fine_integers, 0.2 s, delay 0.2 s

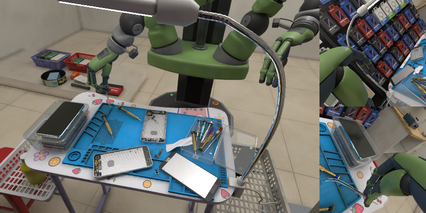R 570 -270 75, -13 -10 -99, 63 -78 0, 0, tips 15 32 146, 24 48 144, 7 46 144. L 575 245 208, 45 -12 -88, -76 45 -46, 105, tips 15 19 143, 23 -101 144, 6 -101 144. Camera 1110 80 477, -76 -20 -61, -28 96 3
56959,-26991,7532,29007,10293,-2414,43,1508,3165,14618,2440,4768,14374,665,4647,14370,57480,24484,20790,-14003,23761,-4934,10478,1512,1907,14275,2300,-10062,14405,593,-10082,14406

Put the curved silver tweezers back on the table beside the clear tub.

56556,-35145,4996,31190,7087,-405,0,1513,3620,14610,2364,4671,14353,637,4499,14287,57493,24464,20769,-14006,23764,-4929,10480,1513,1995,14294,2303,-10066,14410,589,-10102,14407
